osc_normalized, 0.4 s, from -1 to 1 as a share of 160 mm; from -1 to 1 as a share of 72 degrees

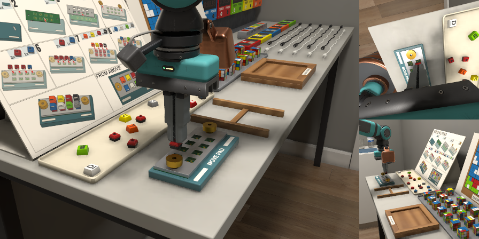R 418 537 58, 0 0 -100, 89 45 0, 3. Camera 20 819 293, 74 -54 -40, -59 -81 -1

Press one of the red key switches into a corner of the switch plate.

[0.001, 0.000, -0.096, 0.000, 0.000, 0.000, 1.00]
